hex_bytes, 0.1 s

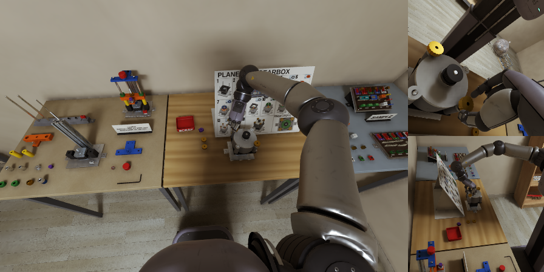R 129 534 397, 0 100 1, -40 1 -92, 16, tips 13 20 104, 12 60 106, 6 37 54, -8 35 48. Base. Camera 669, 0 83 55, 100 0 0

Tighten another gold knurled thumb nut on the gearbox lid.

8008008007FB7F6538CB57FE7F37FF8008008007FA7FB80F8007FF80F800800800
